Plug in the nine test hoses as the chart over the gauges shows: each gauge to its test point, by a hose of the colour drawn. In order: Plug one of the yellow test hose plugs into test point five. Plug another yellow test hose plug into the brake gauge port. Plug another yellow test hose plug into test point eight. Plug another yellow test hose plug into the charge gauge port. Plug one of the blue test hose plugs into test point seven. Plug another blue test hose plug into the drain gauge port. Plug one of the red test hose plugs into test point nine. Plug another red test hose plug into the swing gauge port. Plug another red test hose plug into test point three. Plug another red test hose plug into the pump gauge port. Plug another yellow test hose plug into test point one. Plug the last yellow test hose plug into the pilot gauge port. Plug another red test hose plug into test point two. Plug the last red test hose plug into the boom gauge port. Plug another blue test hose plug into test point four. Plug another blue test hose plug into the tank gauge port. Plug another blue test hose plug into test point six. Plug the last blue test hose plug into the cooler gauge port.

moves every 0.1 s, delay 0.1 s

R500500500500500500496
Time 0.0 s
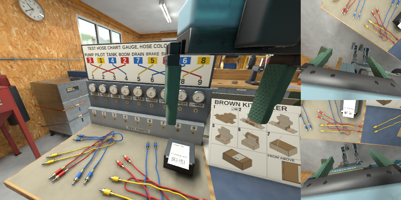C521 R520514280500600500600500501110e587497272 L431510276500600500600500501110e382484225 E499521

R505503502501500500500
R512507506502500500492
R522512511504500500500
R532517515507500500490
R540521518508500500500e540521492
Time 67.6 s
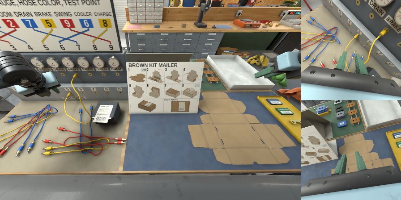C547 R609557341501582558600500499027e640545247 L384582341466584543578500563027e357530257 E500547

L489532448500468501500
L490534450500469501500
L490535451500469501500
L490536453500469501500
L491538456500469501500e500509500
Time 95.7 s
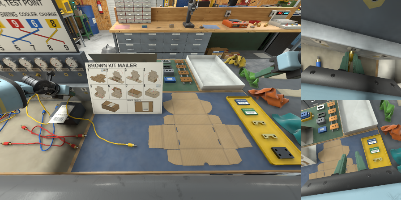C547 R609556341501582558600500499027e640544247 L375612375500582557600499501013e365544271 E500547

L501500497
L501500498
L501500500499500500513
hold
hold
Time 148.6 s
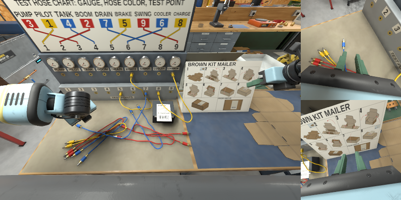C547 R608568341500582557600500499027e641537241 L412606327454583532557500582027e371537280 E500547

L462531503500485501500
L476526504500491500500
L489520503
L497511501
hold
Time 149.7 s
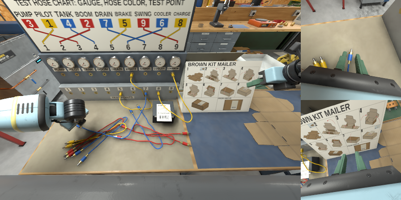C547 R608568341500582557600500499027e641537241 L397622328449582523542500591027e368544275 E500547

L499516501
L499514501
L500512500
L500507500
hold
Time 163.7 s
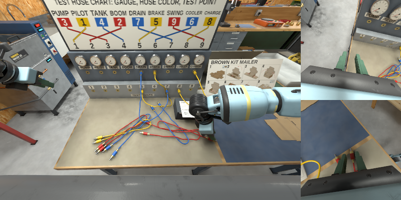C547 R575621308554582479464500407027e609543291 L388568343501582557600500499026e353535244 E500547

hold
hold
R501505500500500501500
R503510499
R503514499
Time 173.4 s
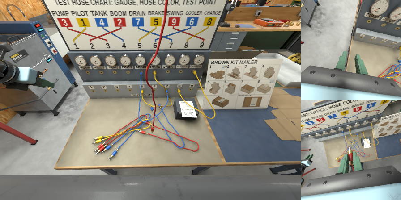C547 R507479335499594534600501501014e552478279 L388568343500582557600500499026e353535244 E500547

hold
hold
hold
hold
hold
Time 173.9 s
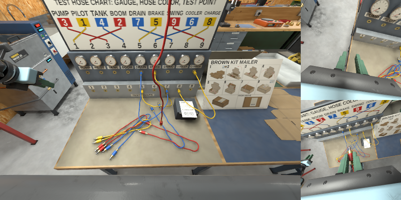C547 R507479335499594534600501501014e552478279 L388568343501582557600500499026e353535244 E500547

hold
hold
hold
hold
hold
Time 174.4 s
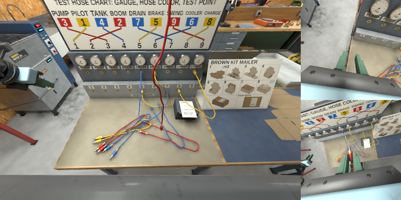C547 R507479335499594534600501501014e552478279 L388568343501582557600500499026e353535244 E500547

hold
B500498500
B501493500
B502487500
B503481500
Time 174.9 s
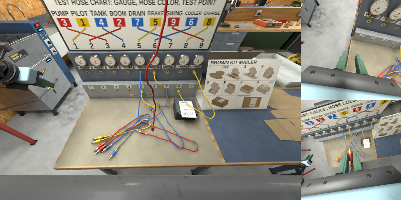C547 R507479335499594534600500501014e552478279 L388569343501582557600500499026e353535244 E500547

B504475500
B504471500
B504468500
B505466500
B505465500
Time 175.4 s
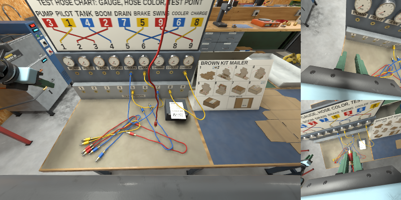C547 R507479335499594534600501501014e550478278 L388569343501582557600500499026e351535244 E500547

B505466500
B505469500
B504473500
B503477500
B503482500
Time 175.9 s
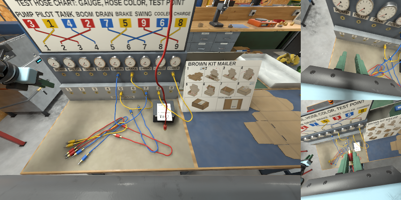C547 R507479335499594534600501501014e550478278 L388568343500582557600500499026e351534244 E500547

B502487500
hold
hold
hold
hold
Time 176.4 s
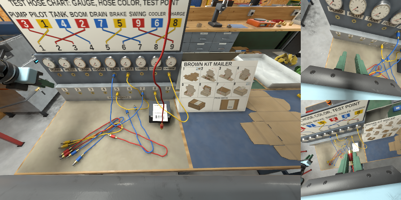C547 R507479335499594534600501501014e552478279 L388568343500582557600500499026e353535244 E500547

hold
hold
hold
hold
hold
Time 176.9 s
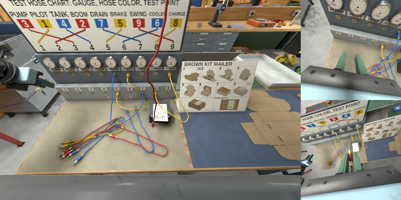C547 R507479335499594534600501501014e552478279 L388568343500582557600500499026e353535244 E500547

hold
hold
R509504500
R520509499
R536513499499500500500
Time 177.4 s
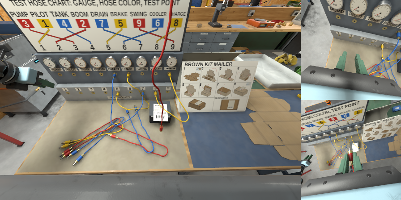C547 R509481335499594534600500501014e555478279 L388569343501582557600500499026e353535244 E500547

R548513499
R556511499e556508498
R560508499498500500500e553505489
R562507499e549507487
R561508499e546512489
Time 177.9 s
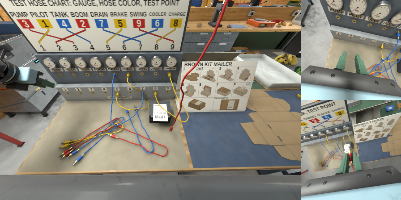C547 R537487335499595533600501501014e582482279 L388569343501582557600500499026e353534244 E500547

R561507499499500500500e542514489
R562507499e538515489
R562508499498500499500e534515487
R561507498e531513485
R561506499e528511483
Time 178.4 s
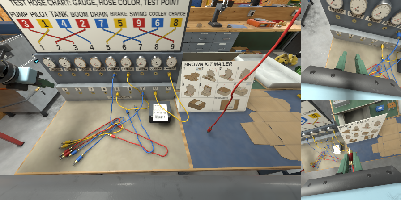C547 R571491333499595531600501501014e605489272 L388568343501582557600500499026e353535244 E500547

R561508499499500500500e525511483
R560510499e522512485
R557512499499500499500e520512486
R547518499e518513489
R536519499499501499500
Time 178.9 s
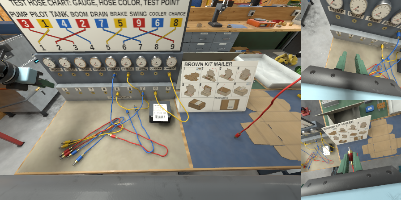C547 R604497333499596529600501502014e619496263 L388568343501582557600500499026e353535244 E500547

R521516500
R509507502
R494502506502500500500
R483499511504500500500
R476497515505500500500
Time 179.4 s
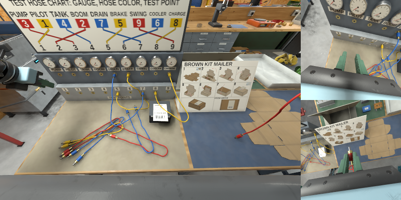C547 R610502334499595530600500501014e623501261 L388568343500582557600500499026e353535244 E500547

R472497518506500500500
R470499517507500500500
R468503514507499500500
R466512506505500501500
R466520498504500501500
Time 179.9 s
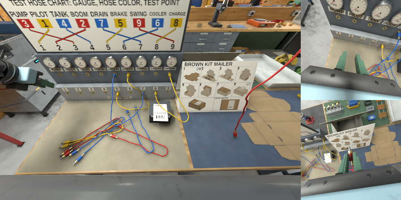C547 R594503342500591541600499501014e620500265 L388568343500582557600500499026e353535244 E500547

R468528490e509509495
R469533484e509508494
R470534482
R470534482
R471536480
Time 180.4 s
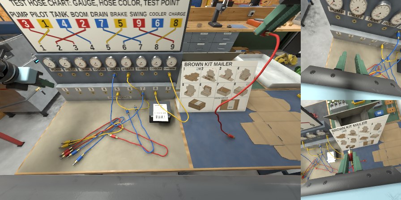C547 R576520336500590544600500501014e624504264 L388568343501582557600500499026e353535244 E500547

R472537475
R472536468501500497500
R472535462502500493500
R469535462503499491500
R467537467503499490500
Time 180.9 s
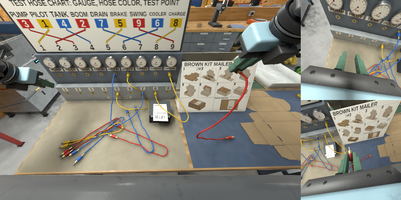C547 R560540320506588546600492501014e626508264 L388568343500582557600500499026e353535244 E500547

R465540478503499489500e468483529
R464543490504499488500e452481538
R464544505504499488500e445489544
R467545519504499489500e444504545
R473544531503499491500e450513539
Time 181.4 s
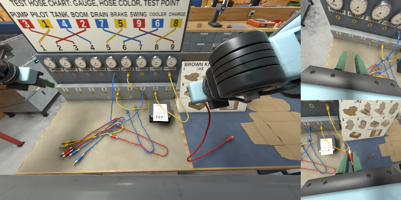C547 R541562315525581553595470501014e606501282 L388569343500582557600500499026e353534244 E500547

R478541538503499493500
R482538543503499494500
R486539546502499495500e474531522
R489538548501499497500e479534518
R492538549501499498500
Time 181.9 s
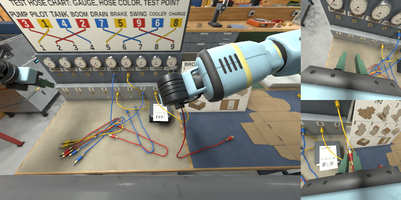C547 R531585337534575556591458500014e583512299 L388568343500582557600500499026e353535244 E500547

R494539550501499498500
R495538550
R497536546
R499531541
R501524532
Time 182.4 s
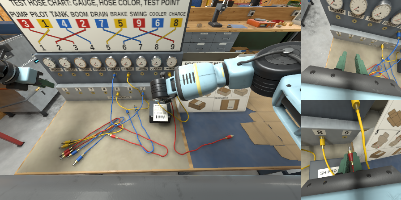C547 R527605362536574557590456501014e572529305 L388568343500582557600500499026e353535244 E500547

R502516522
R501508511
R501502504
hold
hold
hold
